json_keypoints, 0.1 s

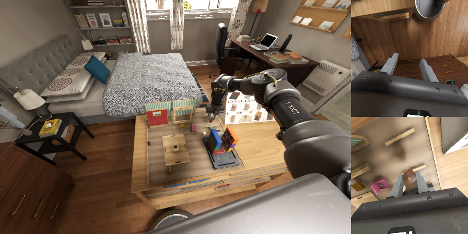R 621 -421 94, 1 0 -100, -26 -96 0, 31. L 420 360 462, 0 0 -100, -90 44 0, 59. Base. Head -15 47. Camera 128 -22 719, 66 -18 -73, -26 -96 0
{"right": {"points": [620.2, -421.1, 213.5, 627.9, -396.5, 93.5, 614.4, -446.2, 93.5]}, "left": {"points": [420.5, 360.2, 582.1, 384.7, 377.2, 462.1, 455.9, 342.7, 462.0]}, "base": [0.0, 0.0, 0.000], "head": [-0.266, 0.812]}

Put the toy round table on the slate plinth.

{"right": {"points": [597.1, -370.2, 231.4, 599.5, -360.4, 111.4, 594.6, -379.8, 111.4]}, "left": {"points": [420.3, 360.6, 582.1, 384.5, 377.5, 462.1, 455.7, 343.1, 462.1]}, "base": [0.2, 0.0, 0.000]}
